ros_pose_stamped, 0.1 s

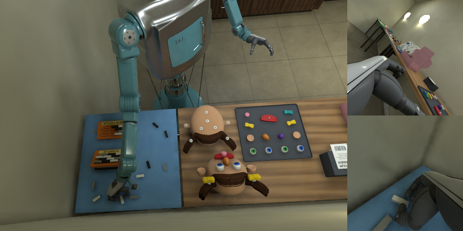R 425 -677 3, 43 -14 -89, -31 -95 0, 9, tips 18 30 107, 18 65 108, 6 44 74. L 302 410 79, 77 -63 0, -63 -77 2, 96, tips 15 12 123, 21 -106 124, 4 -106 125. Base. Camera 648 -445 1114, -33 20 -92, 63 77 -6
right_pose: {position: {x: 0.4251, y: -0.6766, z: 0.0028}, orientation: {x: 0.961, y: -0.154, z: 0.229, w: 0.038}}
right_gripper: {position: 0.0093}
right_thumb: {thumb_x: 0.0177, thumb_y: 0.0299, thumb_z: 0.1067}
right_index: {index_x: 0.0177, index_y: 0.0645, index_z: 0.1080}
right_middle: {middle_x: 0.0065, middle_y: 0.0438, middle_z: 0.0737}
left_pose: {position: {x: 0.3019, y: 0.4103, z: 0.0786}, orientation: {x: 0.670, y: -0.232, z: 0.662, w: 0.244}}
left_gripper: {position: 0.0960}
left_thumb: {thumb_x: 0.0151, thumb_y: 0.0119, thumb_z: 0.1231}
left_index: {index_x: 0.0212, index_y: -0.1056, index_z: 0.1243}
left_middle: {middle_x: 0.0041, middle_y: -0.1062, middle_z: 0.1253}
base: {forward: 0.0000, left: 0.0000, turn_left: 0.000}

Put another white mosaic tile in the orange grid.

right_pose: {position: {x: 0.4252, y: -0.6766, z: -0.0031}, orientation: {x: 0.961, y: -0.153, z: 0.229, w: 0.038}}
right_gripper: {position: 0.0095}
right_thumb: {thumb_x: 0.0177, thumb_y: 0.0300, thumb_z: 0.1067}
right_index: {index_x: 0.0174, index_y: 0.0639, index_z: 0.1081}
right_middle: {middle_x: 0.0065, middle_y: 0.0439, middle_z: 0.0735}
left_pose: {position: {x: 0.3017, y: 0.4104, z: 0.0787}, orientation: {x: 0.670, y: -0.232, z: 0.662, w: 0.244}}
base: {forward: -0.0001, left: -0.0001, turn_left: 0.000}
